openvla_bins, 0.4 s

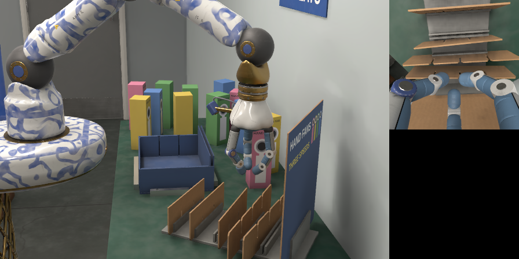R 114 78 1051, -1 95 30, 87 -14 48, 16, tips 0 -16 147, 14 8 146, -14 8 146. Base. Camera 569, 0 -95 -31

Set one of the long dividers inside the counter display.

160 178 134 128 128 128 30 128 128 128 128 128 128 128 128 128 128 128 128
